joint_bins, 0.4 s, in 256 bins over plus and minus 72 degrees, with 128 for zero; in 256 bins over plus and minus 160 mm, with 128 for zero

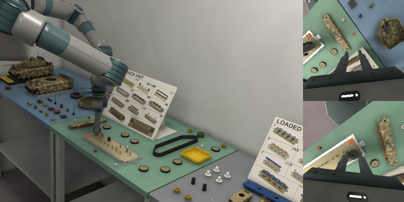R joints 64 3 -112 91 -118 70 -71, 438 78 848, 0 0 -100, 18 98 0, 37. L joints 73 53 -109 111 -114 64 -115, 489 310 926, 0 0 -100, 0 100 0, 40. Torso joints 925. Base. Camera 233 -1655 1658, 25 90 -35, 97 -23 8

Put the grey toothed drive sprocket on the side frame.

126 127 127 124 127 126 126 54 128 128 128 128 128 128 128 79 128 128 128 128
